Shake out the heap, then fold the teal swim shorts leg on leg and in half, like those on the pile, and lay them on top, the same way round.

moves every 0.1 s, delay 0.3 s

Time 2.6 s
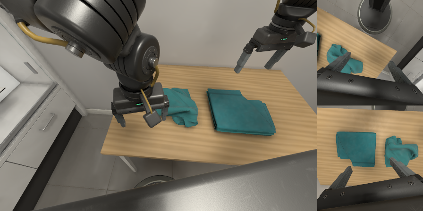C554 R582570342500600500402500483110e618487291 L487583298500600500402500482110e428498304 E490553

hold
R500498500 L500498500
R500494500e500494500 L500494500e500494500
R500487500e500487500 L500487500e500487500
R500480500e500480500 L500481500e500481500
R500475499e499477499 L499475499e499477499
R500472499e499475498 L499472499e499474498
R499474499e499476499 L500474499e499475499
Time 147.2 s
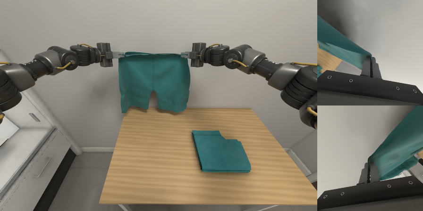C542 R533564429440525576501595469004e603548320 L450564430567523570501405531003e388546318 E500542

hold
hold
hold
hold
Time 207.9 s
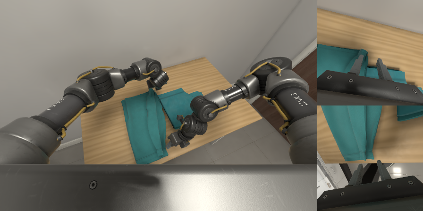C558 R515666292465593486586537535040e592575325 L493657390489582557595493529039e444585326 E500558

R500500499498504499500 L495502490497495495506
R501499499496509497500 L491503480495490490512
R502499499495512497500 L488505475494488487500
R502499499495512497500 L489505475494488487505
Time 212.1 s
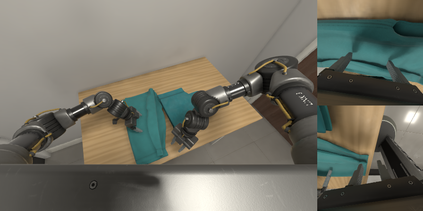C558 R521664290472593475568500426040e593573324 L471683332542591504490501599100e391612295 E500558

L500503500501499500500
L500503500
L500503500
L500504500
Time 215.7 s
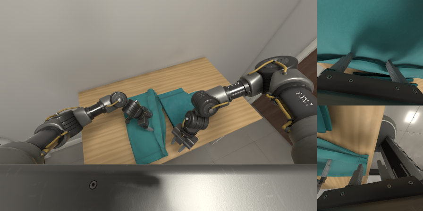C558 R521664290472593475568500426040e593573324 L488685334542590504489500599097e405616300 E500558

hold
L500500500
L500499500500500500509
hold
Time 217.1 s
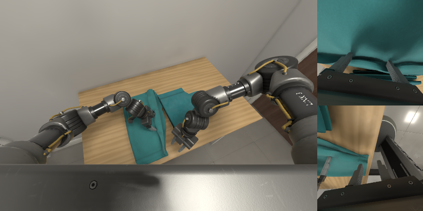C558 R521664290472593475568500426040e594573324 L492684335542590505489500599099e410616301 E500558

L516497502
L517496503
L518495503
L517494503
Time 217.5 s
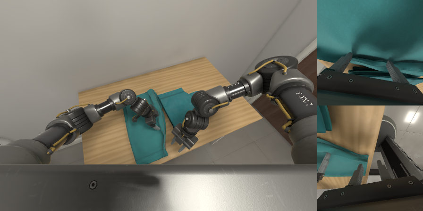C558 R521664290472593475568500426040e593573324 L498683335542591504489500599099e416616304 E500558

L514489502
L509485502
L507481501
L504481500500501500490
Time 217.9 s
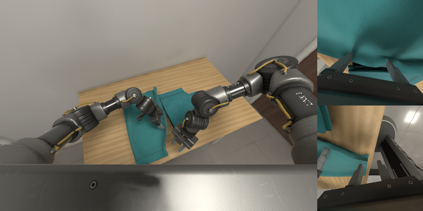C558 R521664290472593475568500426040e593573324 L504682336542591504489500599099e422615306 E500558

L495478493
L484476486500500500480e478491504
L476475481e467484507
L475476480e467478510
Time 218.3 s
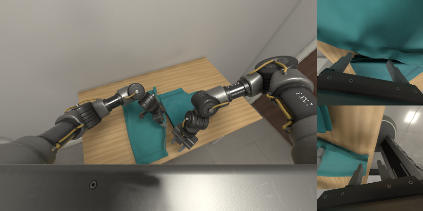C558 R521664290472593475568500426040e593573324 L508675337542591504489500599099e424612309 E500558

L483485486e478484507
L493494494e490492504
hold
hold
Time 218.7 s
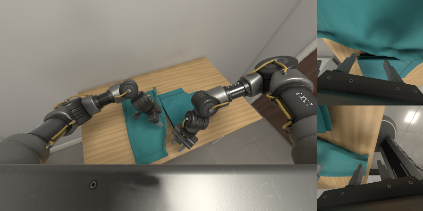C558 R521664290472593475568500426040e593573324 L502667332542591505489500599079e414607311 E500558

hold
R493501501500504500505 L495500510503499502492e499491506
R486502502500507501510 L490501522506499505483e499484511
R483503503499509501500 L488501529508498506500e500483512
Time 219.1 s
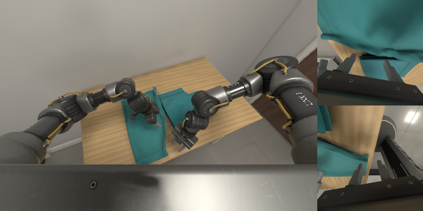C558 R521664290472593475568500426040e593573324 L499664329542591504489500599079e411605312 E500558

R483503503499509501505 L488502530509498507488
R483503503499510501500 L488501529509498507500
R482503502500510501505 L488501529509498506492
R482503502500510501500 L488501529508498506500
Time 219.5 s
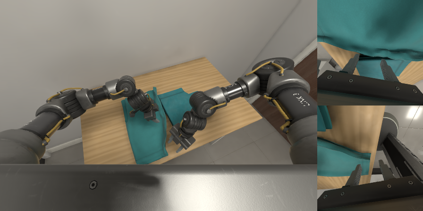C558 R517665291470592477562500421050e592575325 L496664336537592511488493599062e412601315 E500558

R482503502499509501505 L487501529509498507491
R483503504499509502500 L488501530509498507500
R483503504499509502505 L488502529509498506491
R483503502499510501500 L488501529508498506500
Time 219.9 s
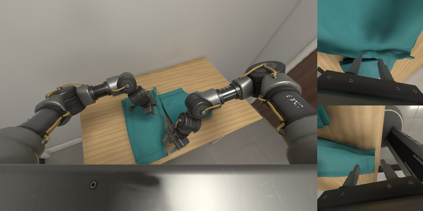C558 R510666292466592480551500414060e588578325 L492665348529593522487481597045e412598318 E500558

R483503502500509501500 L487501529509498507491
R486505502500508501500 L487501529509498507500
R490509502500506500500 L488501529509497506492
R493511501500505500500 L489501529508497506500
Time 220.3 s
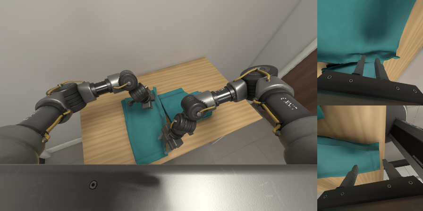C558 R504667293462591483541500409070e585582324 L488665358521592533486470594027e414595319 E500558

R494511501500505500500 L489503529508498506497
R494511500500505500500e495508497 L490510530506499504500
R493511501500505500500e493507498 L491518531503500502495
R492511501500505500500 L492524532
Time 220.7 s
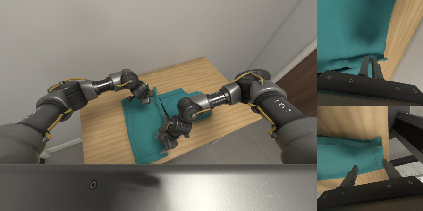C558 R498670294460591487531500405070e582586323 L482666371511589545487457589010e416594320 E500558

R493511501500505500500 L494524531
R496511501 L498519521
R499512500 L502513509
R500513499 L503510501
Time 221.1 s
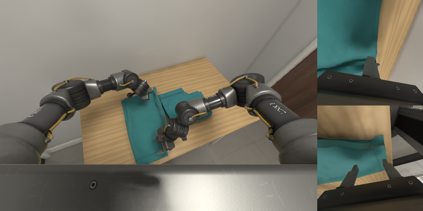C558 R496675294459591489524499403070e580589322 L479672383507587549488452587000e420594321 E500558

R500513499 L503510500
R500514500 L504511500
R501513500 L504510501
R506508502 L508506503
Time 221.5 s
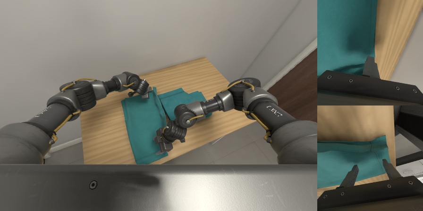C558 R495679294459591490522499402070e579593320 L478678389507587549488452587000e424595321 E500558

R512503503 L513501505e517497503
R515501503 L516499505e520496503
R516501503 L516498505
R516500504 L515499505
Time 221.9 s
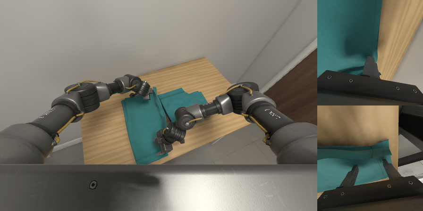C558 R495684294459591490522499402070e580596318 L480682390507587549488452587000e428597320 E500558

R516500504 L515498506
R516500503 L515498506
R516501503 L515498506
R515501503 L517500506
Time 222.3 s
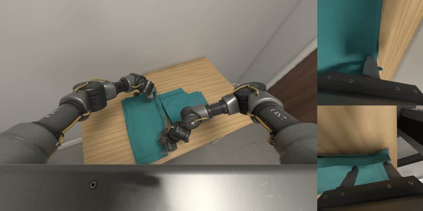C558 R500684296459591490522499402070e585595317 L485682391507587549488452587000e436596321 E500558

R515501503e513495498 L518501506
R514501503e512495498 L518502507
R514501503e513495498 L518502507
R514501503e512497497 L517502507
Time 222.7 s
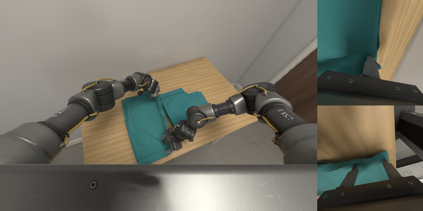C558 R508685297459591490522499402070e592594316 L492682394507587549488452587000e445595321 E500558

R513501503e512497497 L518499508501500499500e543497487
R511496502500501500493e511495498 L514494505e521498493
R509487500e510490501 L507486499500499501500e486500505
R507480499500500500490 L502476498
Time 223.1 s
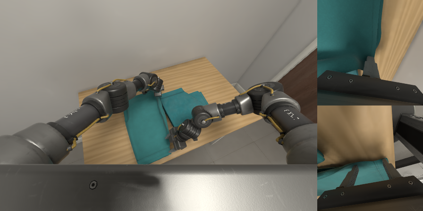C558 R513685298459591490522499402070e597592315 L499683397507587549488452587000e460593318 E500558

R506477499 L501471498
R505481498 L501476499
hold
R502497499500500500500
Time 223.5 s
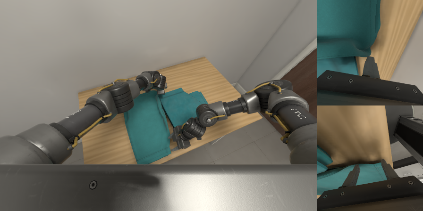C558 R517681299459591491521500402060e601589315 L503677398506587550488451586000e459593319 E500558

hold
hold
hold
L500499499
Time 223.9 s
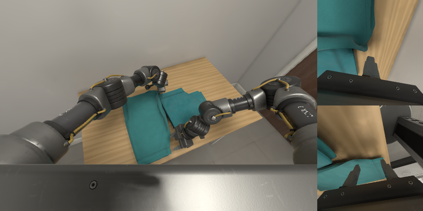C558 R519676298459591491521500402060e603586316 L504671397506587550488451586000e455591321 E500558

B499500504
B495500517
L498500500 B490500536
R498500499 B486499552
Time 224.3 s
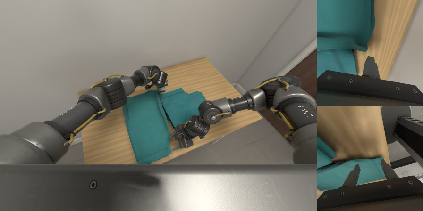C558 R519676298459591491521500402060e603586316 L504671397507587550488451586000e455591321 E500558

B483499563
R497499499 L497499499 B482499566
B482499562
B484499554
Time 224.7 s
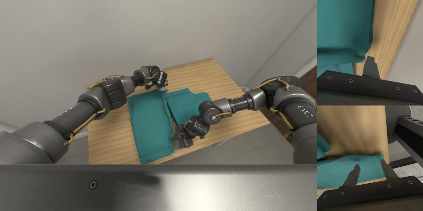C558 R518676298458590491521500402060e602586315 L503671397506587550488451587000e454591320 E500558

B489500540
L502500500 B494500522
R501501501
R502501501 L503501501
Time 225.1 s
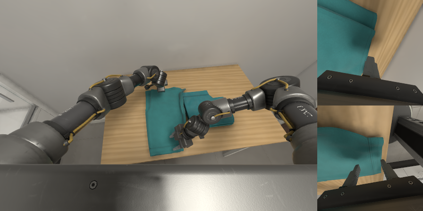C558 R518676298459591491521500402060e603586316 L504671397507587550487451586000e455591321 E500558

hold
hold
hold
hold
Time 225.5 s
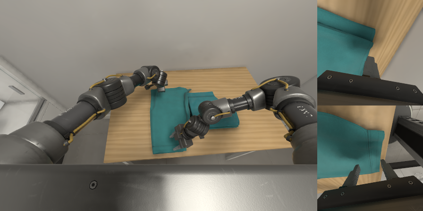C558 R519676298459591491521500402060e603586316 L504671397507587550488451587000e455591321 E500558

R500500500
hold
hold
hold
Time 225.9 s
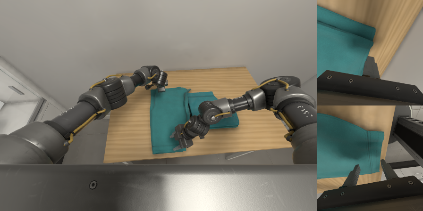C558 R519676298459591491521500402060e603586316 L504671397507587550487451586000e455591321 E500558

R498500500 L500500499
R493502502500502499500 L500505496
R488505504500504498500 L500511493
R485506505501505497500 L500515491
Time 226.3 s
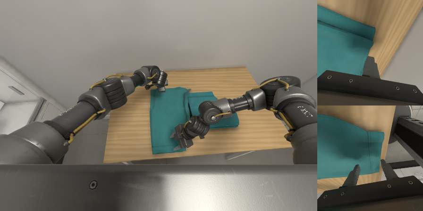C558 R519676298459591491521500402060e603586315 L504671397507587550488451586000e455591321 E500558

R483506506501505497500 L500515491
R483506506501505498500 L500515491
R485506505501504498500 L500514491
R489508503 L500513494
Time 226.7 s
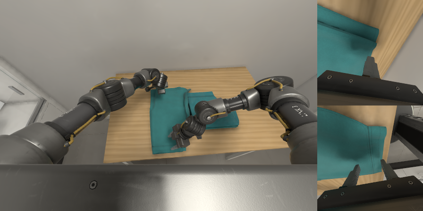C558 R515678299460592493517499401060e598587317 L504674395507587550487451587000e454593320 E500558

R494511501500501499500 L500512498
R497514500 L500512500
R498513500 L500511500
R498509500 L500507500
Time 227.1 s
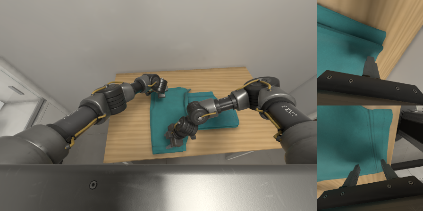C558 R509680301463593496512500401060e591590319 L504680392507587550488451586000e454597318 E500558

hold
hold
hold
hold
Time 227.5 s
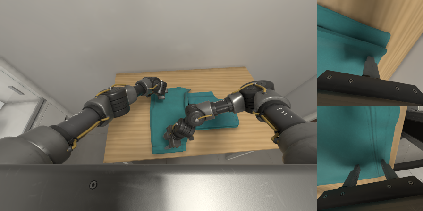C558 R508685302463593495512500401060e589593317 L504684392507587549488451587000e457598316 E500558

hold
L500500500
R500501500 L500501500
hold
L501501500
R499500500
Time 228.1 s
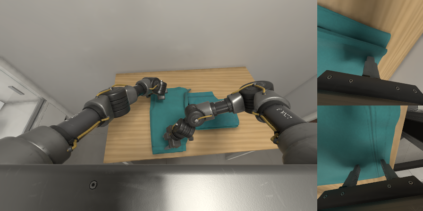C558 R508685301463593495512500401060e589593317 L504684392507587550488451586000e457598316 E500558

R499501500
L500501501
hold
hold
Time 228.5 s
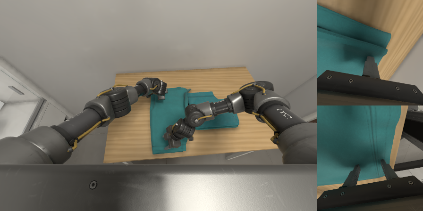C558 R508686301463593495512500401060e589594317 L504685392507587550488451586000e459598316 E500558

L500500500
R498501499 L498501500
R496501499 L496501500
R495500499 L494501500
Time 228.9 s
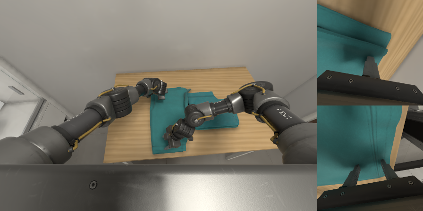C558 R508686301463593495512500401060e589594317 L504685392507587550488451586000e459598316 E500558

R495499500 L493501500
R495499500 L493501500
R495500500 L493501500
R494500500 L494500500
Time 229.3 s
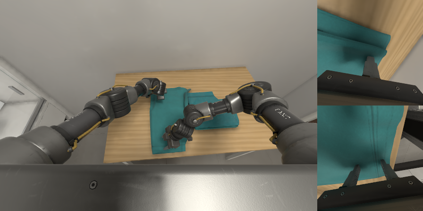C558 R506686301463593495512500401060e588594317 L503686392507587550488451586000e458598316 E500558

R494499499 L494501500
R494499499 L494501500
R495499499 L493501500
R495500500 L493501500
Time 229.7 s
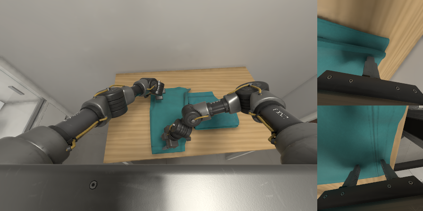C558 R505686301463593495512500401060e586594318 L500686393507587550488451586000e455599316 E500558

R494500500 L493501500
R495501500 L495501500
hold
hold
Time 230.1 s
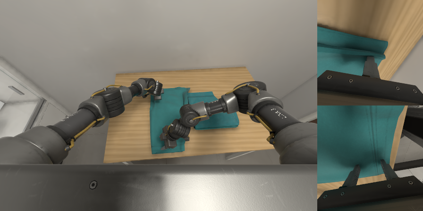C558 R503685301463593495512500401060e584595318 L498686393507587550488451586000e452599317 E500558

hold
R501492500 L500491499
R501484500 L500481497
R502479501 L500473497
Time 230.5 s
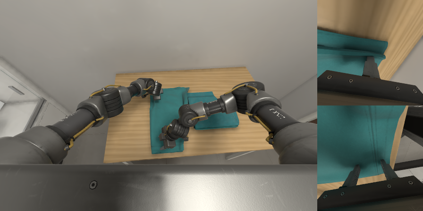C558 R501686301463593495512500401060e583595318 L497686393507587550488451586000e450600317 E500558

R503480500 L500474495500500500510
R509485498501501499500 L498481483498501498507
R515492495502501498497 L496488468495503496510
R520496494502501496500 L493492459494504495500
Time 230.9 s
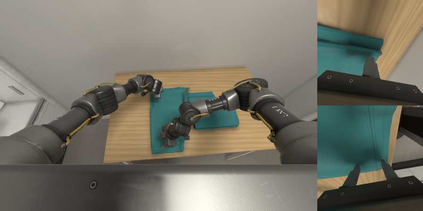C558 R502680301463593496512500401060e584592319 L497679391507586550488451586000e445599319 E500558

R520497494503501496500 L492491459495504494505
R520497494503501496500e507493501 L492492458494504494500e466510491
R520497494503501496497 L493492459494503494505e470508491
R520497494502501496500 L494493458494504495500
